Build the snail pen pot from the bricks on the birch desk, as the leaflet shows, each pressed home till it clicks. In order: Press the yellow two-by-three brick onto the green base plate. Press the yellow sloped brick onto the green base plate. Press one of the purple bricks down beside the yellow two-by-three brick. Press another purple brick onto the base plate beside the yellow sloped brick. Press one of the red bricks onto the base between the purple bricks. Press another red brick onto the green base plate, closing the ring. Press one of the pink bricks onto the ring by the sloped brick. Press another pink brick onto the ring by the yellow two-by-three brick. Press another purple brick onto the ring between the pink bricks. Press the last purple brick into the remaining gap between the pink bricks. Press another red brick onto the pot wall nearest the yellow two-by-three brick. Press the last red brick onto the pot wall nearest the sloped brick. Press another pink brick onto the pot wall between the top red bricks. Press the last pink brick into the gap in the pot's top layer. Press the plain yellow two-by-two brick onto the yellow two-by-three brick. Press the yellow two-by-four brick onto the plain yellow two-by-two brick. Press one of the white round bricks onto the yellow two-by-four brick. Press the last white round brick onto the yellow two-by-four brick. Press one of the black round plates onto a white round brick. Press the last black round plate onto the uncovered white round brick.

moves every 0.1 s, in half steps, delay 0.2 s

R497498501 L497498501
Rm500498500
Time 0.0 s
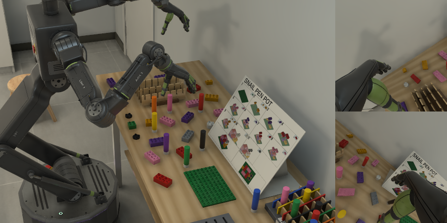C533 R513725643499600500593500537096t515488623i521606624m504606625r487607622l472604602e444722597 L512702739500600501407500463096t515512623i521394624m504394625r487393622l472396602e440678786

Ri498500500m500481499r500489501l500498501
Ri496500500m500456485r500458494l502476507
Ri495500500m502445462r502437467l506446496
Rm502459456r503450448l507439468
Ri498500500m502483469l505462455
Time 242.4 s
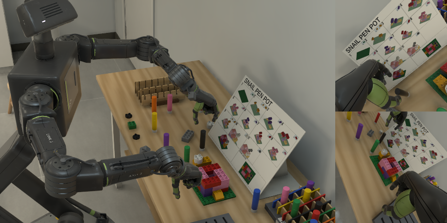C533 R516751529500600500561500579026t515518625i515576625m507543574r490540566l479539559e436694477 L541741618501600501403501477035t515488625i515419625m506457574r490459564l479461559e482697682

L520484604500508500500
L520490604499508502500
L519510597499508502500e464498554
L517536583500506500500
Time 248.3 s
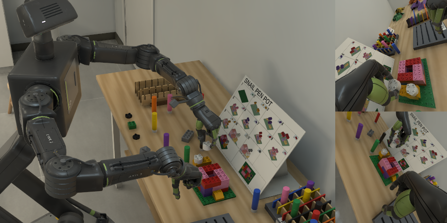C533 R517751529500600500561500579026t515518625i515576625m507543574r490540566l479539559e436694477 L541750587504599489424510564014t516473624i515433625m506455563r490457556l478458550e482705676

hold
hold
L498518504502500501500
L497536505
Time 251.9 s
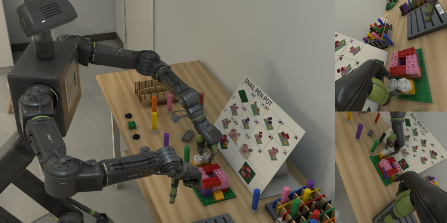C533 R516751529500600500561500579071t515488623i515606624m507543574r490540566l479539559e436693477 L540761586500600501424500565014t516473624i515433625m506455563r490457556l478458550e483707668

R499466502t500514501i500487500 L499494502t500501500i500499500
R498474504502500501500t500512497i500488492 L499490502t500503500i500497500
R498484504t500511492i500487485 L499474502t500505500i500495500
Rt501513483i501488484 L499454502t500507500i500493500m500501505r500502504l500501504
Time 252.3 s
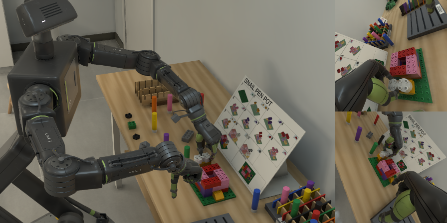C533 R516746529500600500561500579051t515501624i515591625m507543574r490540566l479539559e436692477 L541761586500600501424499565017t516475624i515431625m506455563r490457556l478458550e483707668

R497496501i501497492 L497436501i500495500m500501506l500501503
Rt500504491i501497496 L496424500t499503500i500498500m500500506r500502507l501502506
Rt499500500i500501500 L497414501m500500506r500501504l501501502
Rt500503501i501496498m500500499 L499416502m500500505r500500504l501502503e506452496
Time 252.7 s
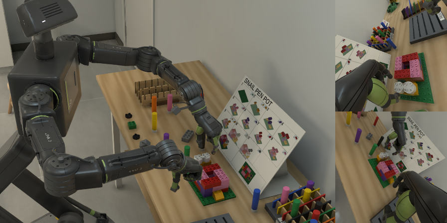C533 R516745529499600501561500579030t516515608i516578609m507543574r490540566l479539559e436692477 L541750585500600501424499565026t516482624i515425625m506456568r490459559l478459554e484703668

Rt500503499i500498500m500501500 L499424502m500500504r500500502l501501503
Rt500505498i500495498m500500499r500500499l500500499 L497434501m500500502r500500502
Rt501509497i501491497m500500497r500500497l500500498 L497448501r500500502
Rt500499499i500501500m500500501r500500501l500500501 L499464502l500499501
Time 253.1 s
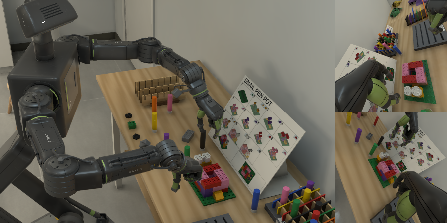C533 R516745529499600501561500579027t516518608i516575608m507544573r490540566l479539559e435692477 L541733585500600501424499565027t515482624i515425625m506456573r490459564l479462558e485694668

Rl500500501 L499480502r500501501
Rt500495500r500500502
hold
hold
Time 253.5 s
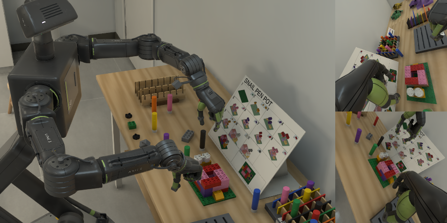C533 R516745529499600501561500579025t516519606i516575607m507543574r490540566l479539559e435692477 L541727585500600501424499565027t515482624i515425625m506456574r490460566l479461559e485690668

hold
hold
R498496504
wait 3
B499503502
B495510509
B490521519
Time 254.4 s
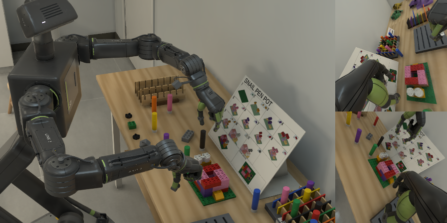C533 R516744529499600501561500579027t516518606i516576607m507544574r490540566l479539559e436692477 L541727585500600501424499565027t515482624i515425625m506456574r490460566l479461559e485690668

B485532529
B481542536
B477549542
B474554547
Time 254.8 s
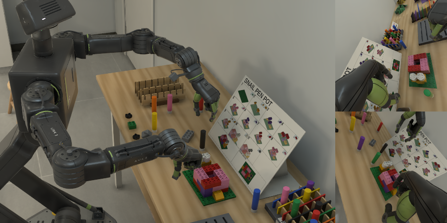C533 R517745548499600501555500583027t516518606i516576607m507544574r490540566l479539559e439692488 L537727606500600501420499560027t515482624i515425625m506456574r490460566l479461559e478690682

B472556550
R497498497 B471557551
B472555550
B475551547
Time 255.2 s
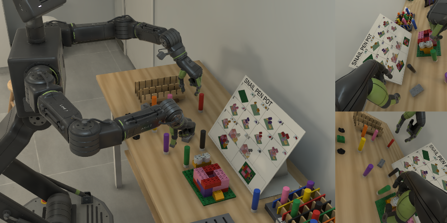C533 R512744591499600500543500590027t516518606i516576607m507544574r490540566l479539559e444692518 L524727651499600501412499547027t515482624i515425625m506456574r490460566l479461559e456690715

B478546541
B482538534
B486529525
B492518516
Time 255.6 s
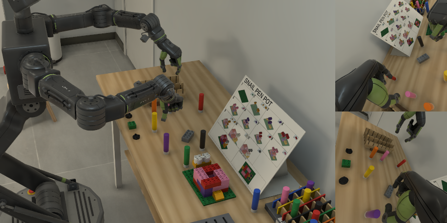C533 R502744630499600500530500595027t516518606i516576607m507544574r490540566l479539559e444692549 L506727691500600500406500535027t515482624i515425625m506456574r490460566l479461559e428690746

B497507506
hold
hold
hold
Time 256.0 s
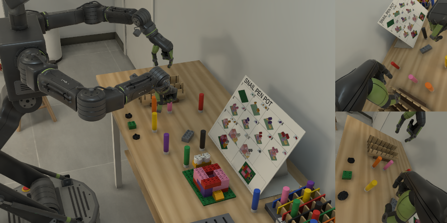C533 R498744641499600500526500597027t516518606i516576607m507544574r490540566l479539559e444692561 L499727702500600500405500531027t515482624i515425625m506456574r490460566l479461559e417690756

hold
hold
hold
hold
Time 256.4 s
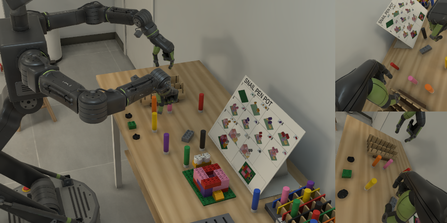C533 R499744640499600500526500597027t516518606i516576607m507544574r490540566l479539559e443692561 L500727701499600501405499531027t515482624i515425625m506456574r490460566l479461559e417690756

hold
R479506521500514500500 L497498501
R460514543500528500500
R446522559500536500500
